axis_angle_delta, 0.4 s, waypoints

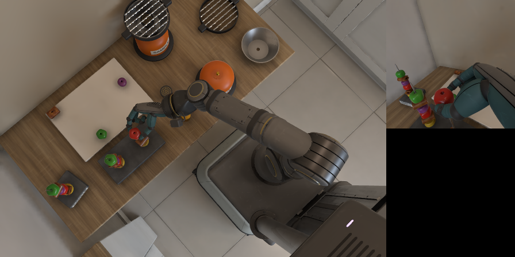R 389 269 180, -21 81 -56, 97 25 0, 15, tips 14 18 105, 13 54 105, 5 38 53. Base. Camera 182 243 1084, 12 -11 -99, -66 -75 0

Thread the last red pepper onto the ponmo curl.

position: -0.1 0.0 -6.2; rotation: -0.85 0.22 -0.48 0.1; gripper: 0.0; thumb: 0.1 1.1 -0.2; index: 0.1 -0.9 -0.3; middle: 0.0 0.0 0.0
base: 0.0 0.0 0.0
